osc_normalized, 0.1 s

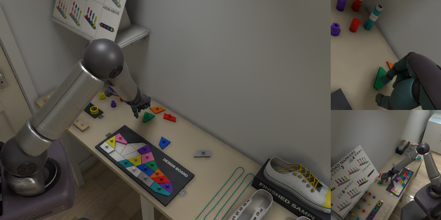R 484 277 86, -1 0 -100, 61 79 -1, 10, tips 15 29 124, 15 65 126, 7 43 74, -10 40 66, -21 39 58. Camera 208 -582 955, 31 65 -69, 90 -43 1

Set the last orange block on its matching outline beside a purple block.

[0.159, 0.080, -0.013, -0.003, -0.015, -0.072, 0.79, 0.000, 0.000, 0.000, 0.000, 0.000, 0.000, 0.000, 0.000, 0.000, 0.000, 0.000, 0.000, 0.000, 0.000, 0.000]
